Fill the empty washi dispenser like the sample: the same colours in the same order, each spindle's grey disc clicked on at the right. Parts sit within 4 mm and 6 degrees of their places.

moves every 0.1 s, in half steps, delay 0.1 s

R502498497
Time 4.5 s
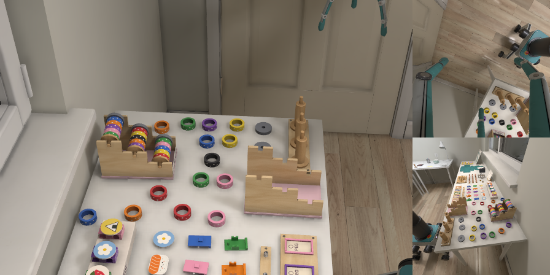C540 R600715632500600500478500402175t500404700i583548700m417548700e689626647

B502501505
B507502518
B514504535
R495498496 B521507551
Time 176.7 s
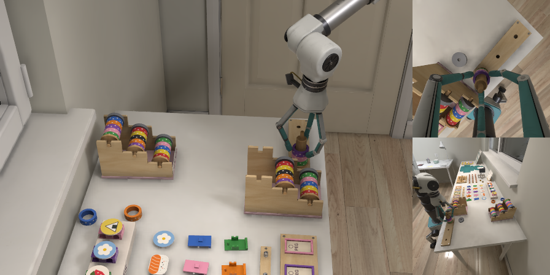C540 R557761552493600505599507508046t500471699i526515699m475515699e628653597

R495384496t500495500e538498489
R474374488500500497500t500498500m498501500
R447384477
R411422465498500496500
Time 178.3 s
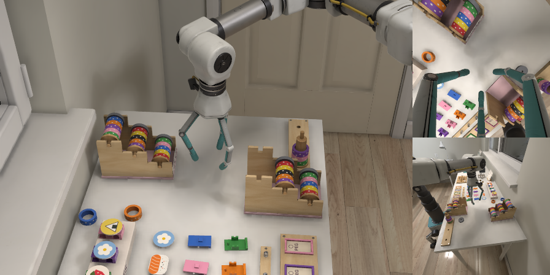C540 R497749529498600502600501507066t500460699i534520699m466520700e565665586

R373542448
R372540447498500499500
R372540447
R373540448
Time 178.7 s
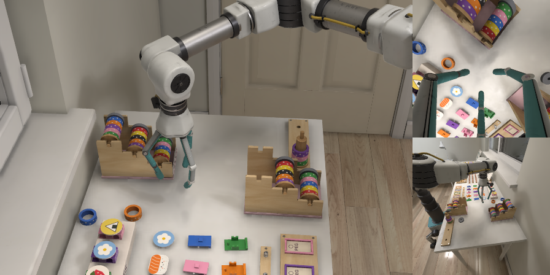C540 R476756521499600501600501507066t500460699i534520699m466520700e547670572

R376542451499500502500
R400548459
R427556470499500502500
R459552484
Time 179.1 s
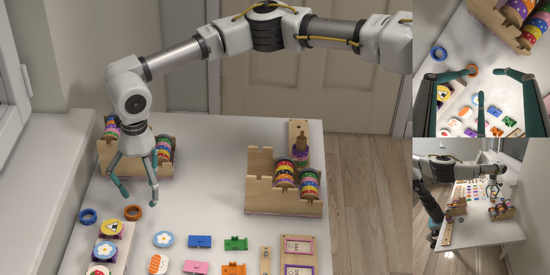C540 R456763513501600500600499507066t500460699i534520699m466520700e533675554

R482542494
hold
R501510498
hold
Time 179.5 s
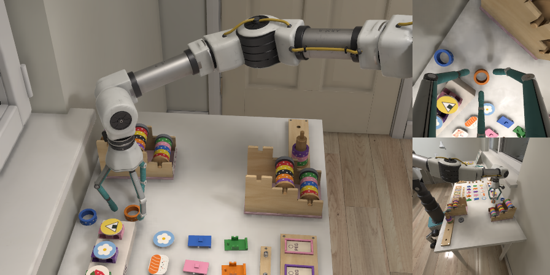C540 R450771511501600500600499507066t500460699i534520699m466520700e530679547

hold
hold
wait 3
R504496501
hold
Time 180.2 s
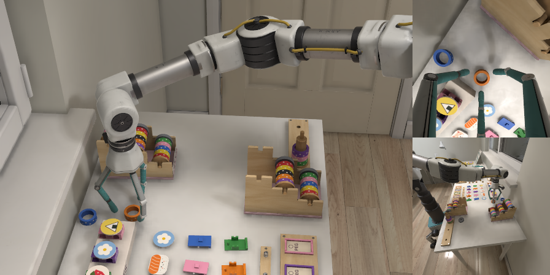C540 R450772511500600500600500507066t500460699i534520699m466520700e530679548

hold
hold
hold
R504508498t500505500i495498500m505497500
R507518498t500511500i491495500m510494500
